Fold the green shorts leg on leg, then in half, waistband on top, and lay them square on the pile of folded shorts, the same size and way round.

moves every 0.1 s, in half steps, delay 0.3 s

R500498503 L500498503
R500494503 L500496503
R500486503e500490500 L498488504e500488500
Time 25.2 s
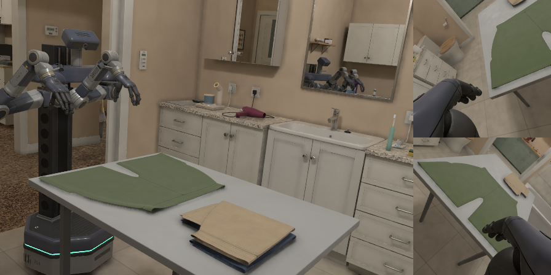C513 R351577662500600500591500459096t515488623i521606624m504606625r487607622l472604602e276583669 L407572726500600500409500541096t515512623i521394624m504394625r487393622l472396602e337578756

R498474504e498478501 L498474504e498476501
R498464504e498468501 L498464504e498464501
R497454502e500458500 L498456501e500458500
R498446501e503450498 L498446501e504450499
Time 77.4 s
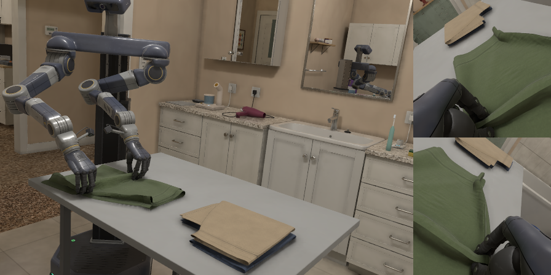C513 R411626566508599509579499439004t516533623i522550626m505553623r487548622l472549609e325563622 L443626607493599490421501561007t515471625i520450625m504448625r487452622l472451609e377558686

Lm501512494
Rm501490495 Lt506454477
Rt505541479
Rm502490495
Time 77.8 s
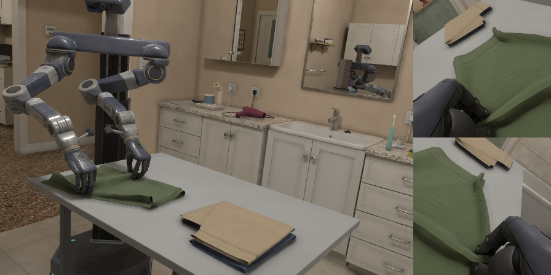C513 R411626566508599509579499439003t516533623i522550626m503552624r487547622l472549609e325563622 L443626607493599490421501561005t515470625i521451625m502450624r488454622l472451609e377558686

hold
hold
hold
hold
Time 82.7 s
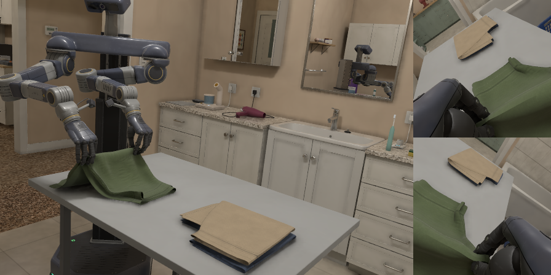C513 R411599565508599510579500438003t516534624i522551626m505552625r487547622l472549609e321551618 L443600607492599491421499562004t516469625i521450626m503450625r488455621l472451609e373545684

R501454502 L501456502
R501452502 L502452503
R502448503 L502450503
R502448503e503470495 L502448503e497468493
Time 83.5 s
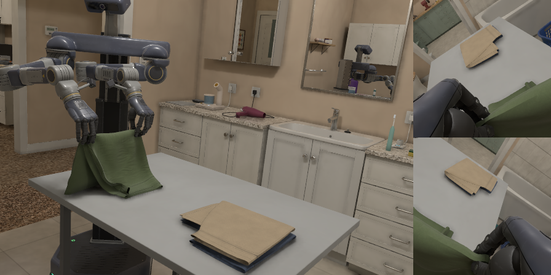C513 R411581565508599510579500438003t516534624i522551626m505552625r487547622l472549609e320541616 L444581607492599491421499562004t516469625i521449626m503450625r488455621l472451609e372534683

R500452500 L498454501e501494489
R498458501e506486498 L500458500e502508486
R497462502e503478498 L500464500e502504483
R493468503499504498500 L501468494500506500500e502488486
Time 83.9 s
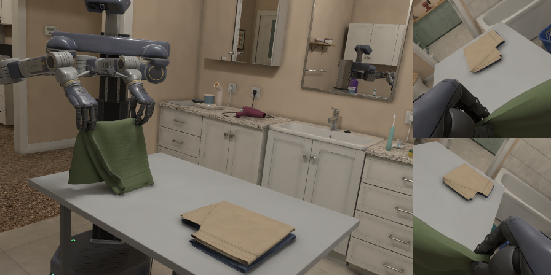C513 R411570565508599510579500438003t516534624i522551626m505552625r487547622l472549609e321535615 L444570607492599491421499562004t516469625i521449626m503450625r488455621l472451609e372529682

R484468502496512498500 L501470489497512500500e502482486
R478472505496518498500 L502472483495516497500e503494482
R473474504496522495500 L501474479493520495500e506508475
R469478507495524494500 L501476476495524494500e506506472
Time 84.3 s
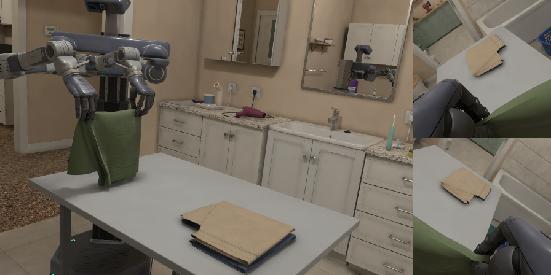C513 R410562565508599510578499437003t516534624i522551626m505552625r487547622l472549609e320531615 L443562606492599491422500563004t516469625i521449626m503450625r488455621l472451609e372528680

R468480508493524495500 L500480474493526495500e505490478
R469482507495524497500 L499484473495524497500
R472484507495522497500 L494486474495522497500
R471488508495522497500m500489494 L494486474492522496500e507500479
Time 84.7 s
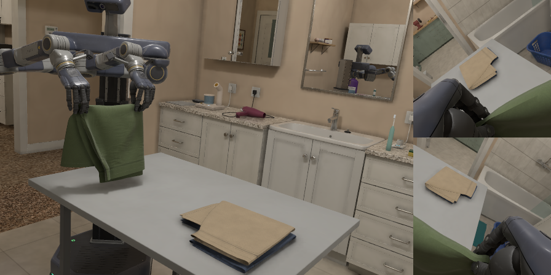C513 R404556566513599504567495426003t515534623i522551626m505553625r487547622l472549609e313528618 L444557601494599488433505574004t517469625i521449626m503450625r488455621l472451609e373528675

R468488508495522497500 L492488473492522496500e509520473
R468488508493522498500 L489488473493522498500
R468490508493522498500 L486490473493522498500
R469492509494520499500 L486492473493522498500m502511494
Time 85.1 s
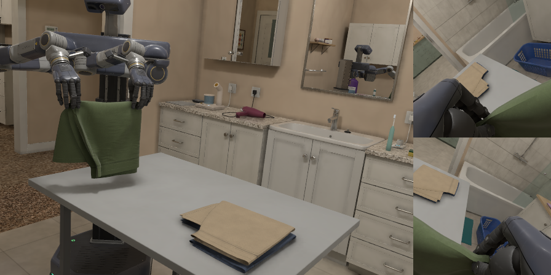C513 R398553566516599498555490417003t515535623i522551626m505553625r487547622l472549609e306526621 L442554595495599486445509583004t517468625i521449626m503450625r488455621l472451609e375526672

R471492508494520499500 L486492473493520498500
R472492507494520499500 L484492474494518499500
R472494507496518498500e484492512 L484494474494518499500
R475494507496518498500e484490512 L484494477494518499500
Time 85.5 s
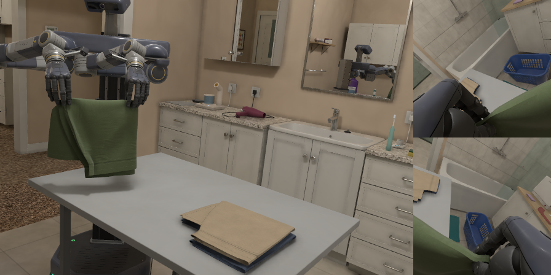C513 R390551567517598490538484409003t515535623i522551626m504553625r487547622l472549609e300524625 L439552587495598481462516591004t518468625i521449626m503450625r488456621l472451609e376527667

R476494509494518499500e486492511 L485494478494516499500
R479494506494514499500e487494510 L487494480494516499500
R482494507496512501500 L486494483494514499500
R484496505496512501500 L488496484494512499500
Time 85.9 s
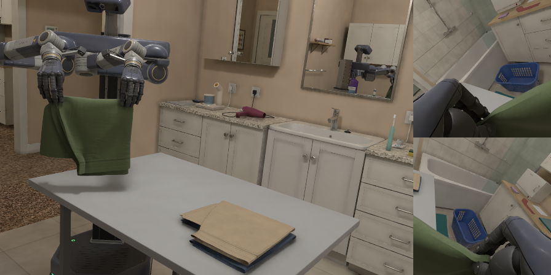C513 R384550568517597484524480405002t514535623i522551626m504553625r487547622l472549609e296522628 L435551581493597478475520595003t519468625i521449626m503451625r488456621l472451609e377526664

R487498506497512500500 L489498486496510501500
R488498504497510500500 L491498489497508500500
R489496506497508500500 L494496492497508500500e502490496
R492496506498506501500 L495496494e503492495
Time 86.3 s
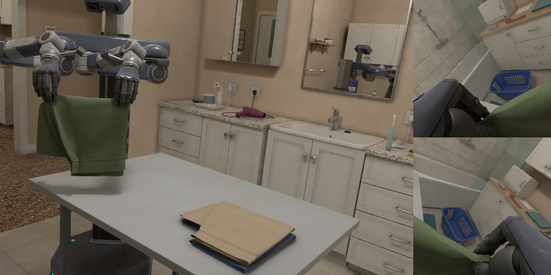C513 R380549569516597479515477404002t514535623i522551626m504553625r487547622l472549609e294521630 L432550577491597476485523596003t519468625i521448626m503451625r488456621l472451609e378526662

R494496505498504501500 L496496495498504501500
L499498498
hold
hold
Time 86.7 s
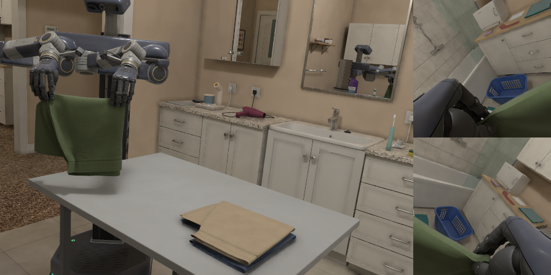C513 R377549569514596476508475404002t514535623i522552626m504553625r487547622l472549609e293521630 L429550573490596474491525596003t519467625i521448626m503451625r488456620l472451609e379525661

hold
hold
hold
R502498503 L504498505
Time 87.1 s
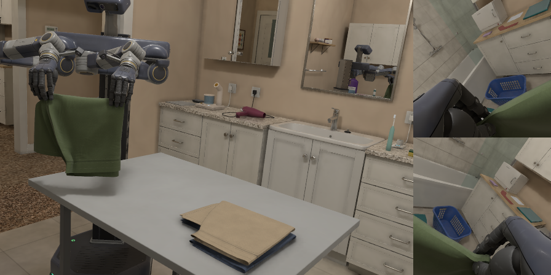C513 R376549569514596476507474404002t514535623i522552626m504553625r487547622l472549609e292521631 L429550573489596474492525596003t519467625i521448626m503451625r488456620l472451609e379525661

hold
hold
hold
hold
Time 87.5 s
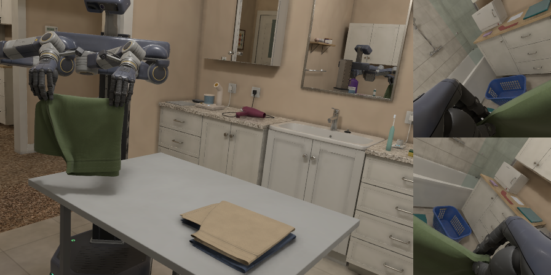C513 R376549569514596476507474404002t514535623i522552626m504553625r487547622l472549609e292521631 L429550573489596474492525596003t519467625i521448626m503451625r488456620l472451609e379525661

hold
hold
hold
hold
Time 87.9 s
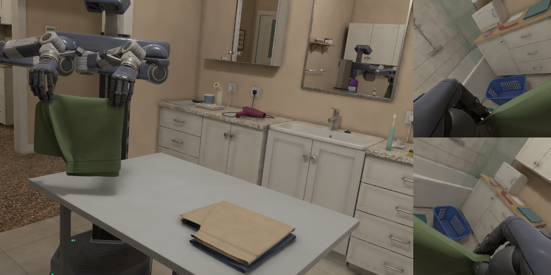C513 R376549569514596476507474404002t514535623i522552626m504553625r487547622l472549609e293521631 L429550573489596474492525596003t519467625i521448626m503451625r488456620l472451609e379525661

hold
hold
hold
hold
hold
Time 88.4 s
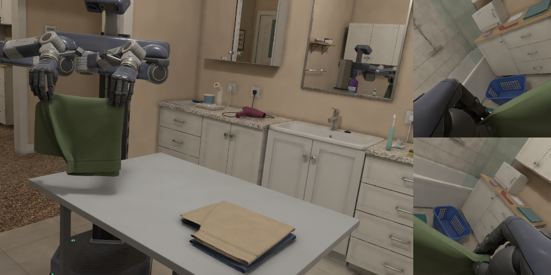C513 R376549569514596476507474404002t514535623i522552626m504553625r487547622l472549609e293521631 L429550573489596474492525596003t519467625i521448626m503451625r488456620l472451609e379525661

hold
B498501499
B493504495
B486509490
L505494509 B479515485
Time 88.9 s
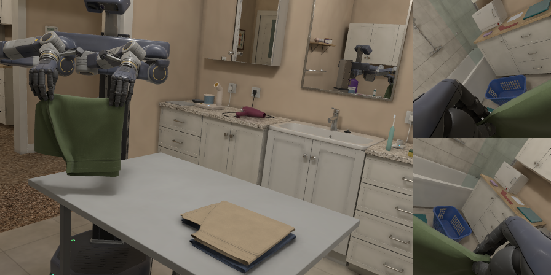C513 R376549569514596476507474404002t514535623i522552626m504553625r487547622l472549609e293521631 L429550573489596474492525596003t519467625i521448626m503451625r488456620l472451609e379525661

B472520480
R506494508 B465524476
B460528472
B455531468
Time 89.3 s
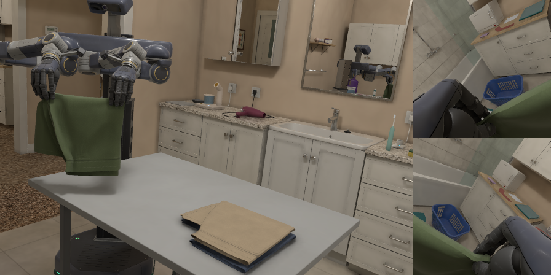C513 R375549577513596475504475403002t514535623i522552626m504553625r487547622l472549609e294521639 L428550579488596475496525597003t519467625i521448626m503451625r488456620l472451609e381525667

B451534464
B448537462
B446539461
B445540460
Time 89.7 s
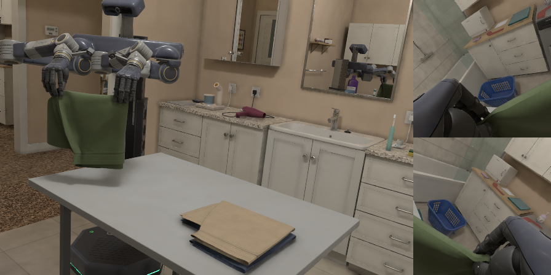C513 R375549598511596474495475403002t513535623i522552626m504553625r487547622l472549609e299521665 L428550595486596476504525597003t520467625i521448626m503451625r488457620l472451609e388525686

B444540459
B444540459
B445539460
Lr500501499 B448538462
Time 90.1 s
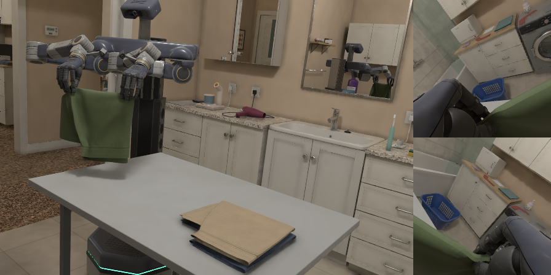C513 R377549626508596473484474405002t513535623i522552626m504554625r487547622l472549609e310521701 L429550617483596477516525595003t520467625i521448626m503451624r488457620l472451609e401525711

B451535464
B454532467
B459529471
B464525475
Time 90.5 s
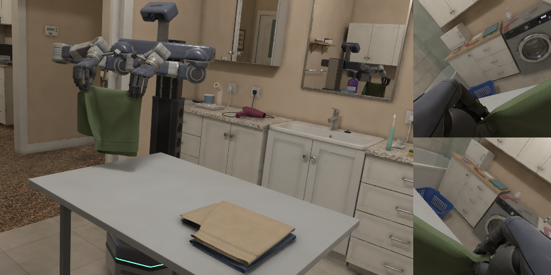C513 R383549653504596472472474407002t513536623i522551626m504554625r487547622l472549609e325521736 L433550638481596479527525593003t520467625i521448626m503451624r488457620l472451609e416525735

B470520478
B477515483
B484511489
B491506494
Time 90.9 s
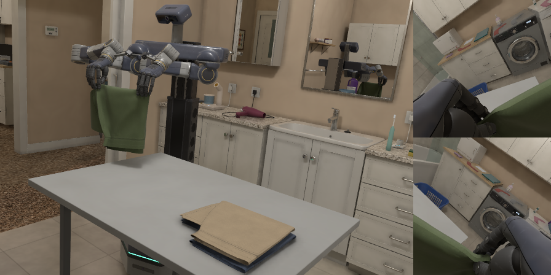C513 R389549670502596472465474410002t513536623i522551626m504554625r487547622l472549609e339521761 L438550651479596481534525590002t521467625i521448626m503451624r488457620l472451609e430525751

B498503498
B501504499
B502509499
B502516497
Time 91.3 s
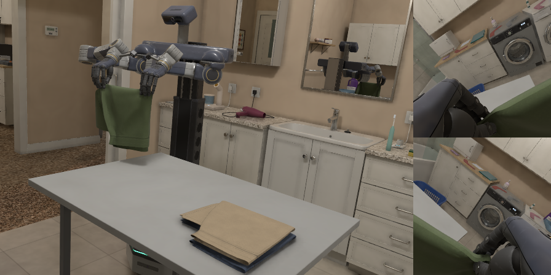C513 R392549679501596472462474411002t513536623i522551626m504554625r487547622l472549609e346521771 L440550657478596482538525589002t521467625i521448626m503451624r488457620l472451609e437525758

B502522497
B502527496
B503532495
B505537494
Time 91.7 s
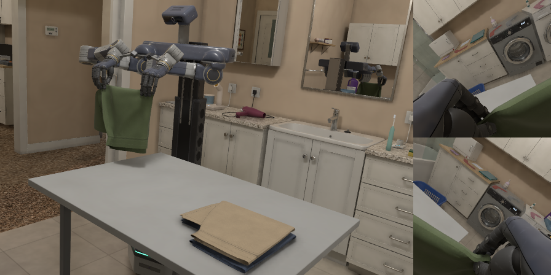C513 R394549676501596472461475412002t513536623i522551626m504554625r487547622l472549609e349521770 L442550655478596482539525589002t521467625i521448626m503451624r488457620l472451609e439525756

B505541494
B505545493
B506550492
B507554491
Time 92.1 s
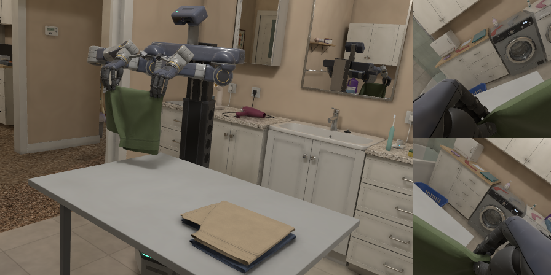C513 R406549670500596472460474412002t513536623i522551626m504554625r487547622l472549609e361521765 L454550648478596482540525588002t521467625i521448626m503451624r488457620l472451609e451525750

B507557491
B507561491
B508564490
B508566489
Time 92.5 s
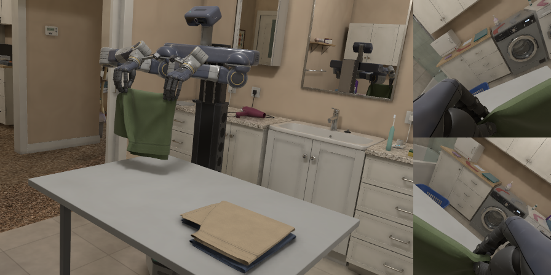C513 R420549662500596472458474413002t513536623i522551626m504554625r487547622l472549609e379521756 L467550639478596483542525587002t521467625i521448626m503451624r488457620l472451609e469525739

B508568489
B509570489
B509571489
B509572489
